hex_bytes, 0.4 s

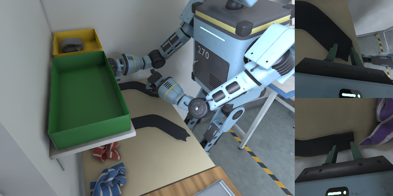R -237 739 992, -12 95 30, -93 0 -36, 41. L 63 737 946, 5 82 57, 100 -1 -7, 40. Base. Camera 1553, 1 65 76, 100 -1 0

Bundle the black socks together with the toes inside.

7F882A8B68267F6808A1B7F57F08BB8058017F4A25800800800
